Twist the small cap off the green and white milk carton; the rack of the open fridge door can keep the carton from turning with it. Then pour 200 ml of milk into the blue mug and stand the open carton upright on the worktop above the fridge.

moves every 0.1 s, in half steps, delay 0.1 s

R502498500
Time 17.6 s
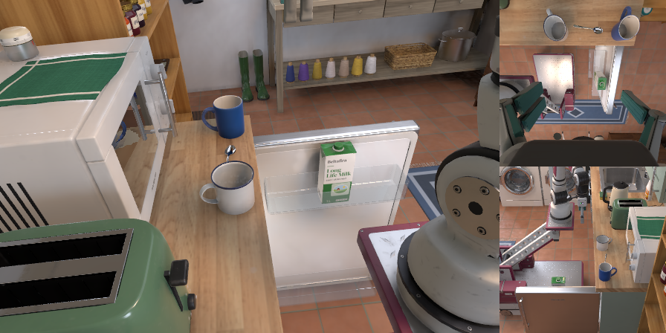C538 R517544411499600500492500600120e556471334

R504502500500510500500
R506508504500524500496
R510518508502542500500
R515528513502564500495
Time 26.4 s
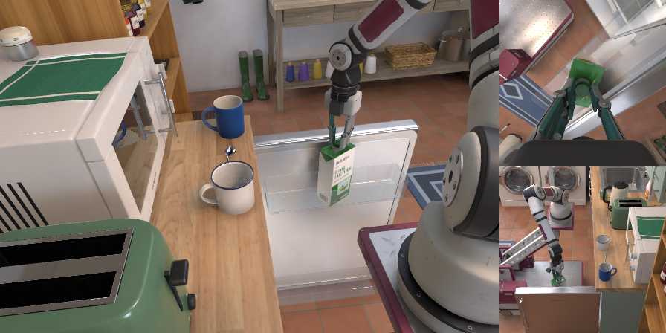C538 R555641449500600500410500543025e593519398

R500498498500398500500
R500498498500414500500
R500496498500436500500
R502494498500466500500
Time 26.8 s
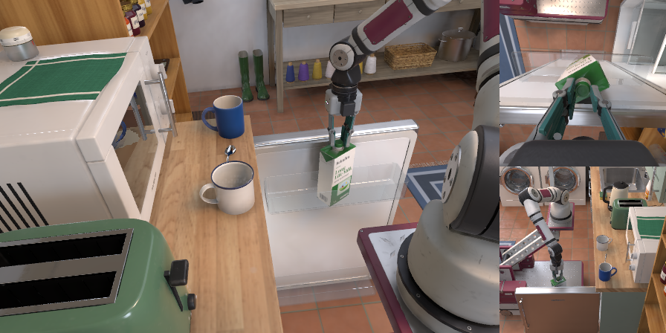C538 R555641449500600500403500476025e599523398

R500490498
R500488498500498500500
R500488498
hold
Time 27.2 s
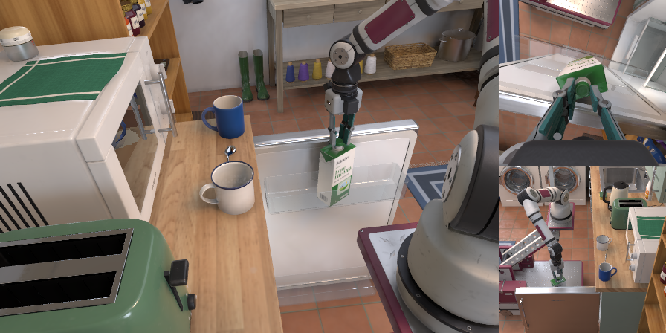C538 R555639449500600500406500467025e599522397

hold
hold
R502486498502508500500
R502474498502518500500
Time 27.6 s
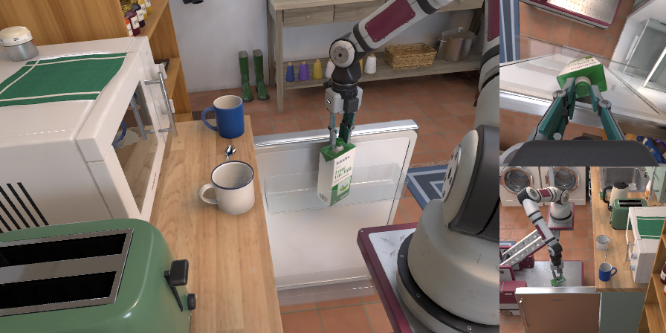C538 R555639449500600500405500467025e599521397

R500456498500528500500e501476486
R500436498498538500500
R502414498498548502500
R500400498500554502500
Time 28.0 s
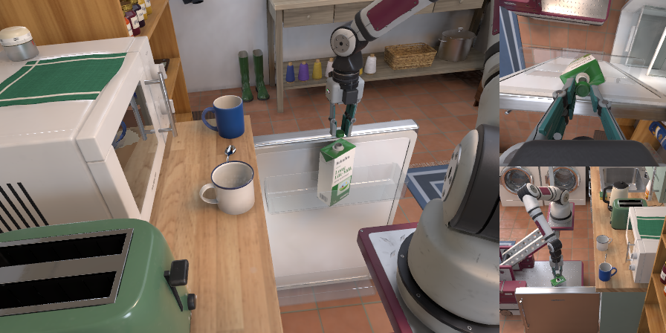C538 R555630449500600500401500487025e599516394

R500392496500558500500
R494394492500558500500
R477410469498558500500
R460430444498558500500
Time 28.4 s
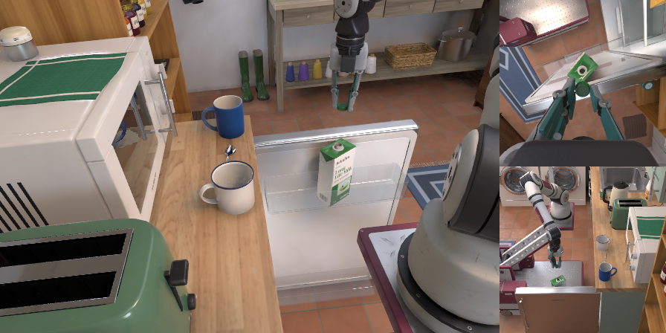C538 R554606447500600501406499534025e593498381

R445460426500556500500e456444452
R440482417500556500500
R436492413498558502500
R434492413498558502500
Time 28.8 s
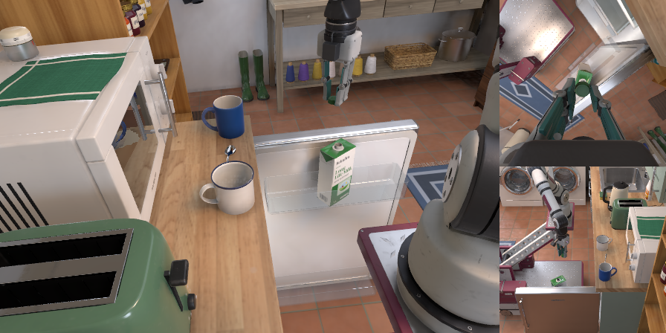C538 R544599434500600501425500566025e585489373

R436492413498558500500
R436492413500558500500
R440494415500556502500
R438494413498558502500
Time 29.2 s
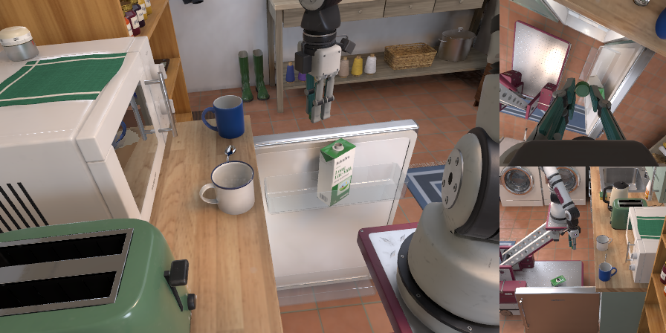C538 R528597412500600501466499594025e570479359

R436492413498558502500
R436492413498558500500
R438492413498558500500e466486460
R436492413500558502500e470488463
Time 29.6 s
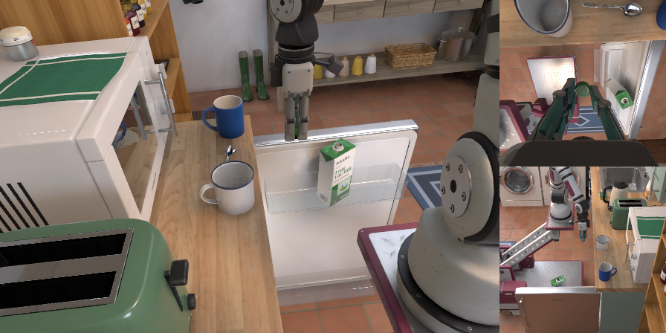C538 R516597396500600500503500600025e562475351

R436494415500558502500
R438498415498558502500
R440510417498558502500
R443524423498556500500
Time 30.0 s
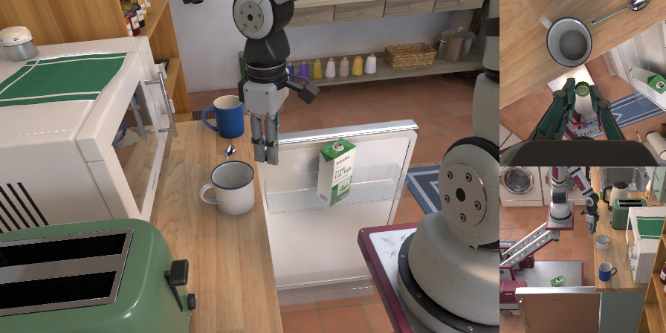C538 R502596377500600501546499589025e555473343

R453538438498550500500
R464550452498544502500
R477558467500534502500
R485564477500522502500
